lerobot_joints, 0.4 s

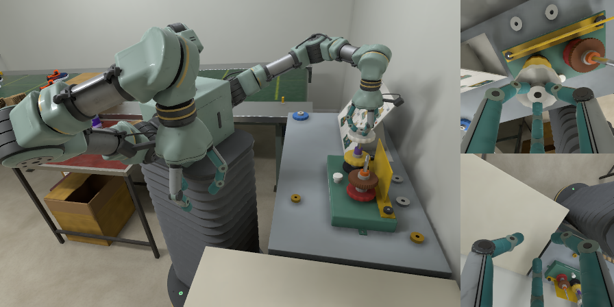R joints 154 55 -122 98 -106 137 57, 379 -357 404, 0 0 -100, -34 94 0, 52, tips 0 -34 146, 30 17 146, -29 17 146. L joints 119 48 -112 89 -107 110 -55, 519 326 234, 0 0 -100, 55 -84 0, 29, tips 0 23 146, 19 -11 146, -19 -11 146. Torso joints 358. Base. Camera 693 -618 736, -54 65 -54, 80 59 -10
{"right_j1.pos": 153.5, "right_j2.pos": 54.9, "right_j3.pos": -122.4, "right_j4.pos": 98.4, "right_j5.pos": -105.8, "right_j6.pos": 137.2, "right_j7.pos": 56.9, "right_grip.pos": 36, "right_thumb_x.pos": 0.0, "right_thumb_y.pos": -33.8, "right_thumb_z.pos": 146.4, "right_index_x.pos": 29.6, "right_index_y.pos": 16.8, "right_index_z.pos": 146.3, "right_middle_x.pos": -29.0, "right_middle_y.pos": 16.6, "right_middle_z.pos": 146.3, "left_j1.pos": 119.2, "left_j2.pos": 48.5, "left_j3.pos": -112.5, "left_j4.pos": 89.2, "left_j5.pos": -106.6, "left_j6.pos": 109.7, "left_j7.pos": -55.2, "left_grip.pos": 20, "left_thumb_x.pos": 0.0, "left_thumb_y.pos": 23.0, "left_thumb_z.pos": 145.7, "left_index_x.pos": 19.1, "left_index_y.pos": -10.7, "left_index_z.pos": 145.8, "left_middle_x.pos": -19.4, "left_middle_y.pos": -10.7, "left_middle_z.pos": 145.8, "t1.pos": 358.2, "forward.pos": 0.0, "left.pos": 0.0, "turn_left.pos": 0.0}

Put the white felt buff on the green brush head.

{"right_j1.pos": 153.6, "right_j2.pos": 55.0, "right_j3.pos": -122.4, "right_j4.pos": 98.4, "right_j5.pos": -105.8, "right_j6.pos": 137.2, "right_j7.pos": 56.9, "right_grip.pos": 36, "right_thumb_x.pos": 0.0, "right_thumb_y.pos": -33.2, "right_thumb_z.pos": 146.7, "right_index_x.pos": 29.3, "right_index_y.pos": 16.4, "right_index_z.pos": 146.3, "right_middle_x.pos": -29.3, "right_middle_y.pos": 16.6, "right_middle_z.pos": 146.3, "left_j1.pos": 114.1, "left_j2.pos": 49.8, "left_j3.pos": -111.7, "left_j4.pos": 91.8, "left_j5.pos": -107.7, "left_j6.pos": 104.5, "left_j7.pos": -51.1, "left_grip.pos": 11, "left_thumb_x.pos": 0.0, "left_thumb_y.pos": 22.5, "left_thumb_z.pos": 145.2, "left_index_x.pos": 18.6, "left_index_y.pos": -10.2, "left_index_z.pos": 145.3, "left_middle_x.pos": -18.5, "left_middle_y.pos": -10.2, "left_middle_z.pos": 145.3, "t1.pos": 358.2, "forward.pos": 0.0, "left.pos": -0.1, "turn_left.pos": 0.0}
